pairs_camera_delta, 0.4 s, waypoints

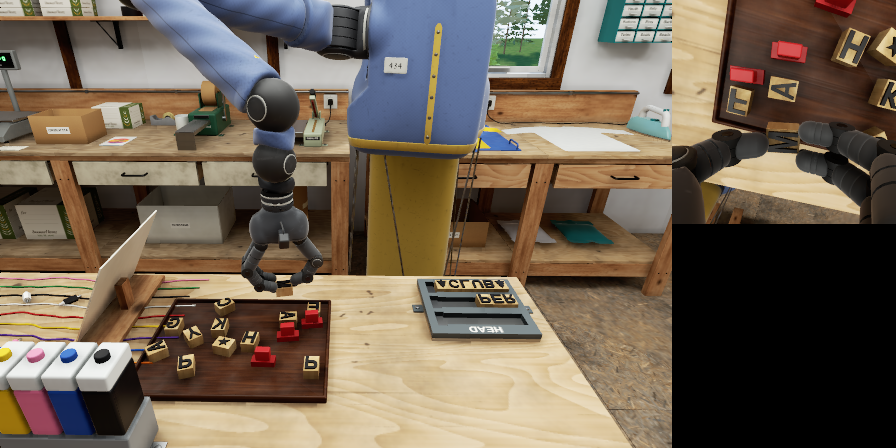R -108 125 844, 0 90 44, -98 8 -16, 26, tips 0 -26 159, 15 23 161, -15 23 161. Base. Camera 554, 0 -90 -44

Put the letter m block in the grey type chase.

position x=+80 y=-27 z=-13 rotation rx=+0.0 ry=+19.2 rz=+9.7 grip=-14 thumb thumb_x=+0 thumb_y=+7 thumb_z=-3 index index_x=+0 index_y=-6 index_z=-2 middle middle_x=+0 middle_y=-6 middle_z=-2 | base forward=+0 left=+0 turn_left=+0.0
